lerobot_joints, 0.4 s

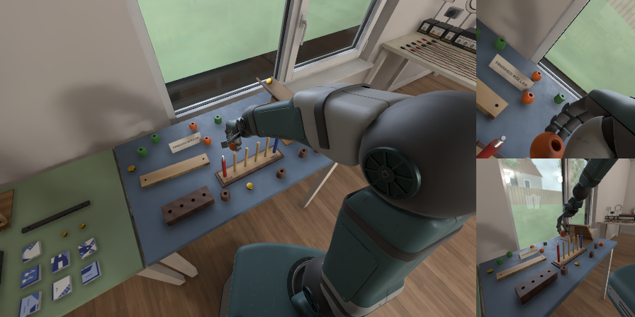R joints -30 7 125 11 0, 466 257 984, 0 0 -100, 86 50 0, 33, tips 15 22 124, 24 71 126, 7 70 125. Torso joints 588. Base. Camera 12 183 1530, 58 8 -81, 13 -99 0
{"j1.pos": -30.5, "j2.pos": 7.2, "j3.pos": 125.1, "j4.pos": 10.6, "j5.pos": 0.3, "grip.pos": 34, "thumb_x.pos": 15.3, "thumb_y.pos": 22.4, "thumb_z.pos": 124.1, "index_x.pos": 24.3, "index_y.pos": 70.6, "index_z.pos": 125.5, "middle_x.pos": 6.8, "middle_y.pos": 70.2, "middle_z.pos": 124.8, "t1.pos": 588.1, "forward.pos": 0.0, "left.pos": 0.0, "turn_left.pos": 0.0}

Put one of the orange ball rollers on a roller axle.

{"j1.pos": -30.3, "j2.pos": 11.1, "j3.pos": 126.8, "j4.pos": 5.0, "j5.pos": 0.2, "grip.pos": 19, "thumb_x.pos": 17.2, "thumb_y.pos": 41.5, "thumb_z.pos": 119.4, "index_x.pos": 22.9, "index_y.pos": 60.1, "index_z.pos": 123.3, "middle_x.pos": 6.5, "middle_y.pos": 62.1, "middle_z.pos": 122.1, "t1.pos": 588.1, "forward.pos": 0.0, "left.pos": 0.0, "turn_left.pos": 0.0}
